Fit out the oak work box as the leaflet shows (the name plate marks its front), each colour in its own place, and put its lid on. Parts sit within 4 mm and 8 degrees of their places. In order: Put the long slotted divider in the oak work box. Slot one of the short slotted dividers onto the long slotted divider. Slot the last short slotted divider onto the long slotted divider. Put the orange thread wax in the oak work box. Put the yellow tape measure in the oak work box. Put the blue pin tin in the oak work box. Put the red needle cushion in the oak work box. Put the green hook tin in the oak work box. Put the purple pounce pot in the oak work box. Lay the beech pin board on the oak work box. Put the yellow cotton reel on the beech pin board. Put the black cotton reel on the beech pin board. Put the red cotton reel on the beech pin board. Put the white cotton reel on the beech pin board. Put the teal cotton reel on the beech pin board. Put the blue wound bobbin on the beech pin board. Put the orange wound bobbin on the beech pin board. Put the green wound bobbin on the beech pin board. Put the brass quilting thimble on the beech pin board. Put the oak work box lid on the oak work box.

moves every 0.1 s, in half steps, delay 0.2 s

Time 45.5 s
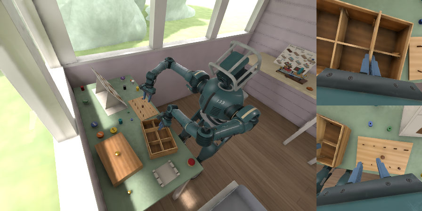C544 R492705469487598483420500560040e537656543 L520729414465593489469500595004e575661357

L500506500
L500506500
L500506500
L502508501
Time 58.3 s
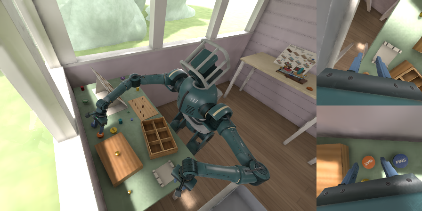C544 R409723402475593472426500567064e470661476 L545705311501600500426500567040e619657310

hold
hold
R500500500
hold
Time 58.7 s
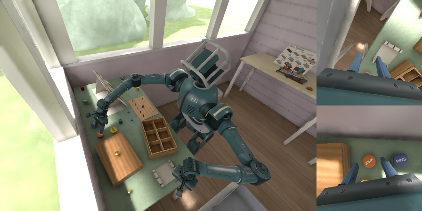C544 R410723402474593472426500568064e470661476 L546705311500600500426500567040e620657310

hold
R502520497
R504542493
R503554495
R500554496500498500500
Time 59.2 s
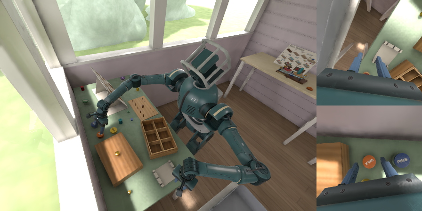C544 R410727401475593472426500567064e470664475 L546705311500600500426500567040e620657310

R501546498
R501532498
R500516500
hold
